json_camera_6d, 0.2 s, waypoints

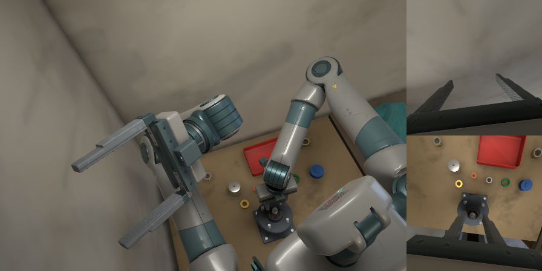R 262 249 1212, 16 51 84, 96 -30 0, 50. L -139 99 481, -66 51 -55, 37 86 35, 128. Camera 1379, -16 -52 -84
{"right": {"position": [0.262, 0.249, 1.212], "rotation": [-0.249, -0.805, 0.539, 0.955, -0.296, 0.000], "gripper": 0.050}, "left": {"position": [-0.139, 0.099, 0.481], "rotation": [-0.653, -0.024, 0.757, 0.375, 0.858, 0.351], "gripper": 0.128}}

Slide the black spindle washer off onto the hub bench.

{"right": {"position": [0.264, 0.272, 1.224], "rotation": [-0.249, -0.802, 0.543, 0.955, -0.297, 0.000], "gripper": 0.050}, "left": {"position": [-0.139, 0.099, 0.481], "rotation": [-0.654, -0.024, 0.756, 0.375, 0.858, 0.351], "gripper": 0.128}}
